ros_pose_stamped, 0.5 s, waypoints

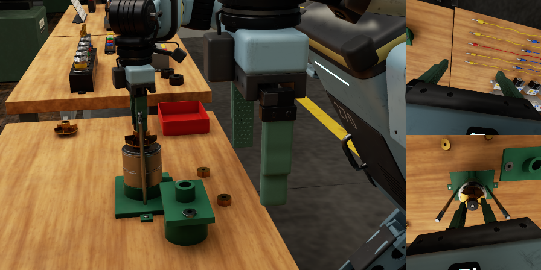R 523 -97 168, 0 1 -100, -21 98 1, 33. L 419 458 327, 0 0 -100, 0 100 0, 110. Base. Camera 520 867 516, -12 -92 -37, -99 13 -1
right_pose: {position: {x: 0.5234, y: -0.0975, z: 0.1681}, orientation: {x: 0.103, y: -0.995, z: -0.003, w: 0.001}}
right_gripper: {position: 0.0334}
left_pose: {position: {x: 0.4194, y: 0.4576, z: 0.3269}, orientation: {x: -0.001, y: 1.000, z: 0.000, w: 0.000}}
left_gripper: {position: 0.1100}
base: {forward: 0.0000, left: 0.0000, turn_left: 0.000}

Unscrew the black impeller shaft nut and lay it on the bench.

right_pose: {position: {x: 0.5226, y: -0.0984, z: 0.1681}, orientation: {x: -0.467, y: -0.884, z: -0.003, w: 0.004}}
left_pose: {position: {x: 0.4194, y: 0.4577, z: 0.3268}, orientation: {x: -0.001, y: 1.000, z: 0.000, w: 0.000}}
base: {forward: 0.0000, left: 0.0001, turn_left: 0.000}
